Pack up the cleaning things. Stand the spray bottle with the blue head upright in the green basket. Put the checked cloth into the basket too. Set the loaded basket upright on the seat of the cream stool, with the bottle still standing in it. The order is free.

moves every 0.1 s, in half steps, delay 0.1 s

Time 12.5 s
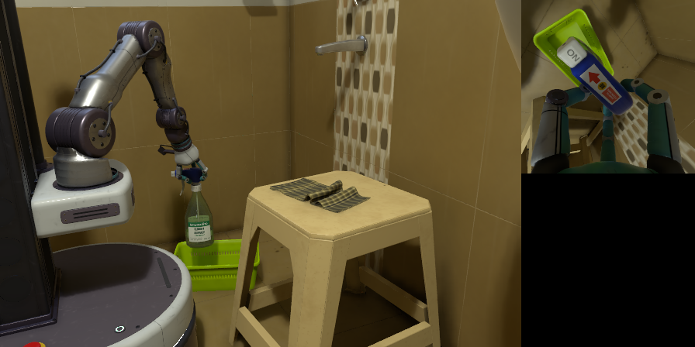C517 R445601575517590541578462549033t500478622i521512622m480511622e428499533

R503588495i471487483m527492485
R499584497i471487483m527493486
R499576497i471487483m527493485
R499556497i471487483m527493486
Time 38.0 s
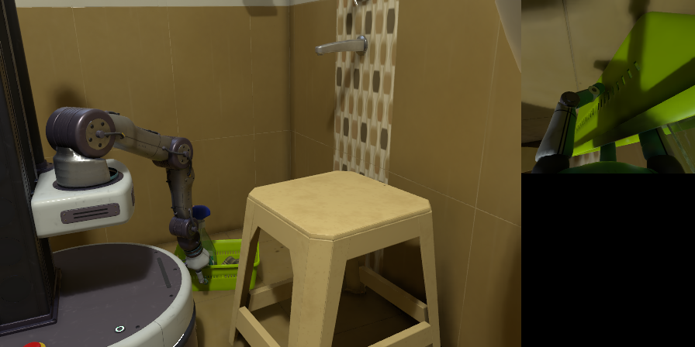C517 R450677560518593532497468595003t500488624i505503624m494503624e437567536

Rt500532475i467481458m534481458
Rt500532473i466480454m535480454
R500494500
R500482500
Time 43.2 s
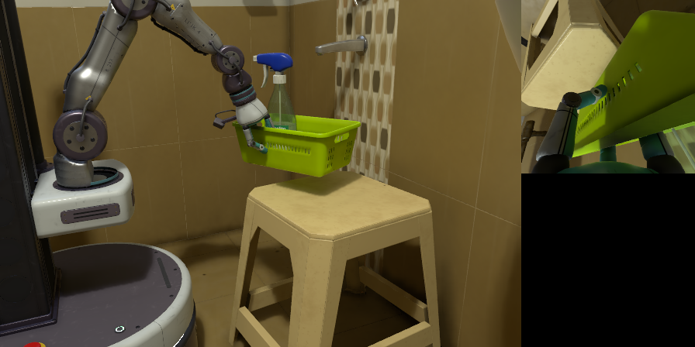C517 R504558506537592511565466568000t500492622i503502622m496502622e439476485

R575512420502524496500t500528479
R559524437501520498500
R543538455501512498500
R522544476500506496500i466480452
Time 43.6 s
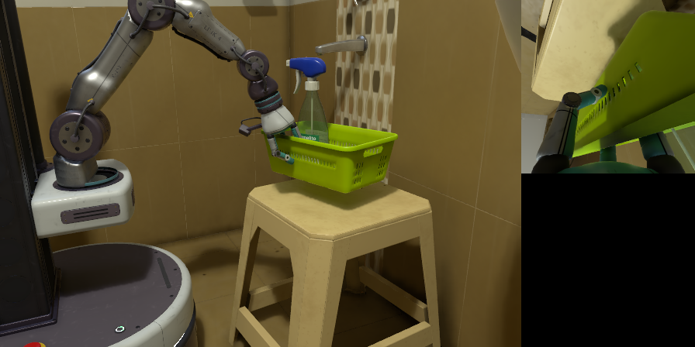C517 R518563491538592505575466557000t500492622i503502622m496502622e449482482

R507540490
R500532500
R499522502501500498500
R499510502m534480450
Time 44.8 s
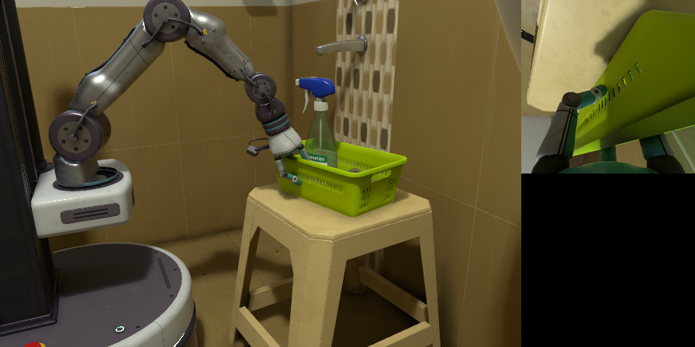C517 R520572489539592504575465556000t500491622i504502622m496502622e453485482

Rt500496500i504502500m496502500
Rt500483500i518510500m483510500
Rt500470499i529516499m472516499
Rt500479500i530517497m477513499
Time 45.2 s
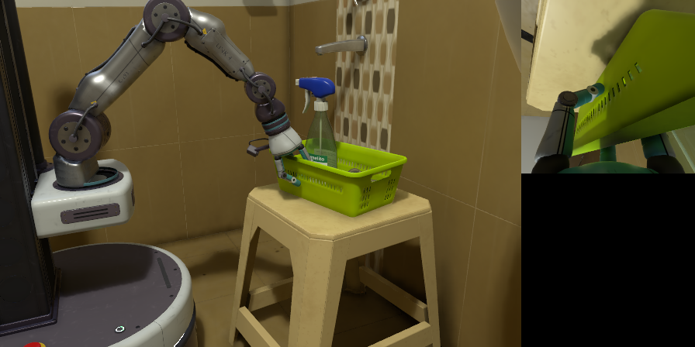C517 R520572489539592504575465556019t500481623i512507623m487507623e453485482

Rt500491500i515508500m487507500
Ri503502501m497502501
Ri497498502
Ri496498501
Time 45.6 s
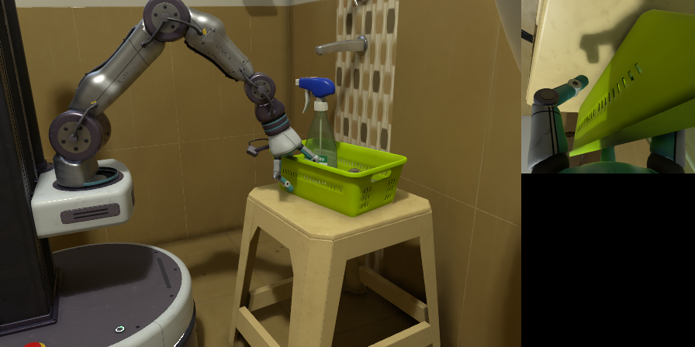C517 R520572489540592504575465556057t500466623i532519623m470517623e453485482

R498496499
R495482502
R490464501
R485444503
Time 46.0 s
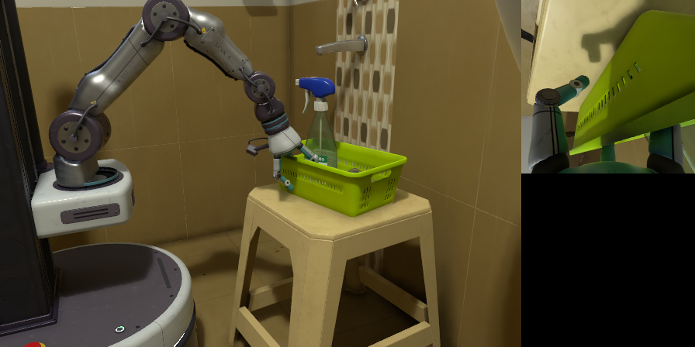C517 R519570490540592505575465556055t500466623i529517623m471517623e450483481

R477426501500498500500t500494500i505503500m495503500
R464414499t500482500i516509500m485509500
R453408495
R442410489
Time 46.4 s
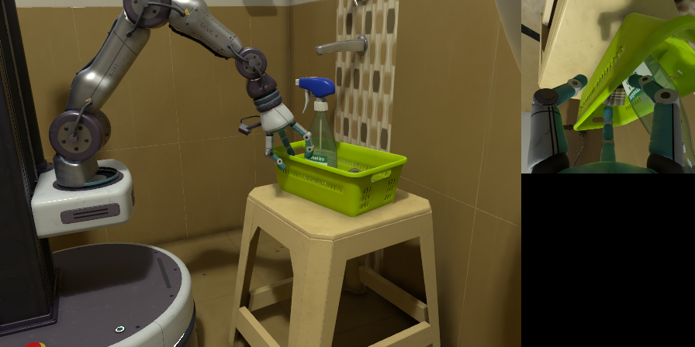C517 R513554490540592505574465557073t500456623i537521624m463521624e438475480

R437418486500502500500m495503499
R448438488
R464458492
R482480495
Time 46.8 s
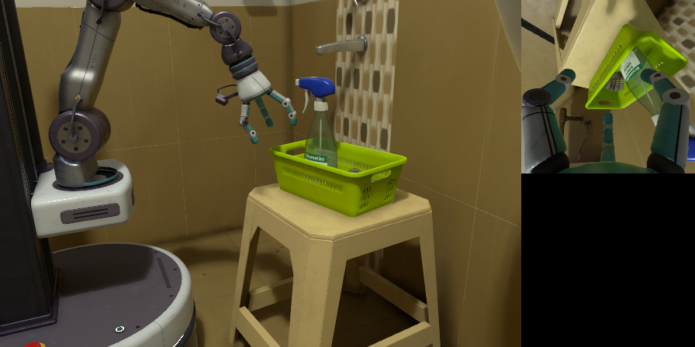C517 R501539488540591505574464556090t500448623i545526623m456526623e424469478

hold
hold
hold
hold
hold
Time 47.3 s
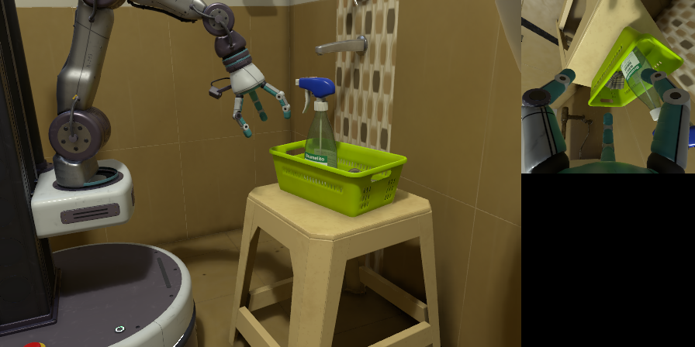C517 R500537487540592505575465556090t500448623i545526623m455526623e424469478

R500500496
hold
hold
hold
hold
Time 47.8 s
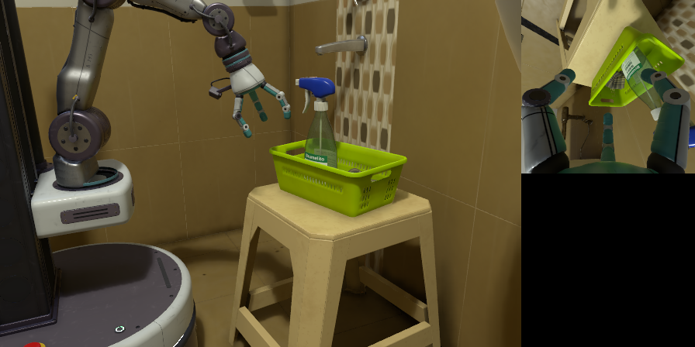C517 R500537487540592504575465556090t500448623i545526623m455526623e423469478

hold
hold
hold
hold
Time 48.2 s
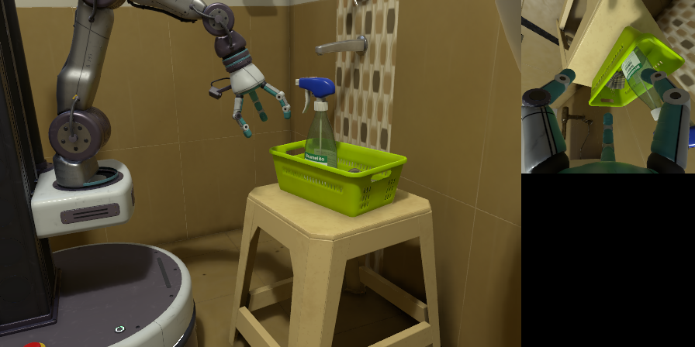C517 R500537487540592504575465556090t500448623i545526623m455526623e423469478

hold
hold
hold
hold
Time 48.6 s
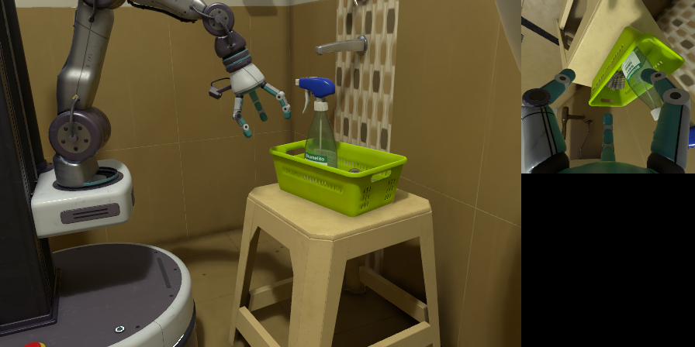C517 R500537487540592504575465556090t500448623i545526623m455526623e423469478

done
